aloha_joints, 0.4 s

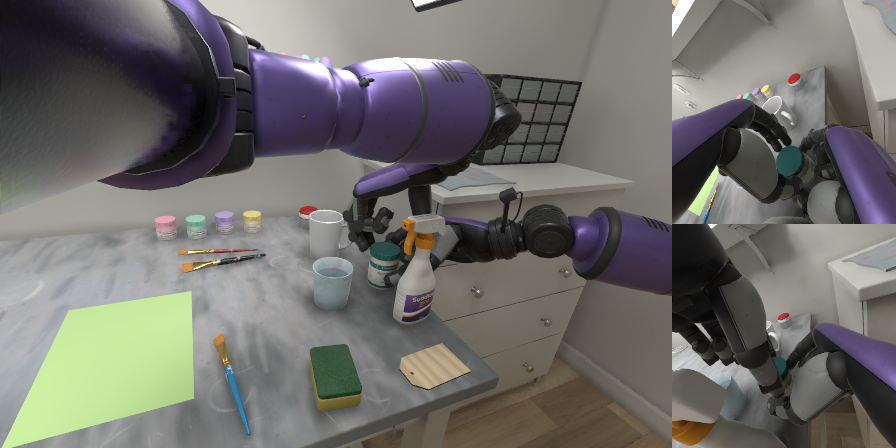R joints 40 42 -52 105 42 -32 80, 807 -101 42, 9 82 -56, 99 -11 0, 34, tips 27 41 217, 27 125 219, 11 79 109, -18 74 98, -39 73 89. L joints 87 -2 -90 77 48 -102 109, 806 -92 100, 0 0 -100, -84 -54 0, 72, tips 27 -33 218, 42 -131 219, 11 -132 219, -17 -70 116, -38 -68 104. Torso joints 404. Camera 235 287 435, 84 -37 -39, -38 -92 6
[1.520, -0.042, -1.566, 1.351, 0.830, -1.786, 1.900, 0.43, 0.027, -0.033, 0.218, 0.042, -0.131, 0.219, 0.011, -0.132, 0.219, -0.017, -0.070, 0.116, -0.038, -0.068, 0.104, 0.699, 0.736, -0.910, 1.834, 0.731, -0.558, 1.393, 0.20, 0.027, 0.041, 0.217, 0.027, 0.125, 0.219, 0.011, 0.079, 0.109, -0.018, 0.074, 0.098, -0.039, 0.073, 0.089, 0.404]

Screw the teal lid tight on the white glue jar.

[1.522, -0.046, -1.572, 1.351, 0.825, -1.788, 1.893, 0.40, 0.027, -0.038, 0.218, 0.042, -0.126, 0.219, 0.011, -0.128, 0.219, -0.017, -0.070, 0.116, -0.037, -0.068, 0.104, 0.698, 0.736, -0.910, 1.834, 0.730, -0.556, 1.393, 0.12, 0.029, 0.076, 0.208, 0.031, 0.091, 0.210, 0.011, 0.079, 0.109, -0.017, 0.074, 0.098, -0.038, 0.073, 0.089, 0.404]
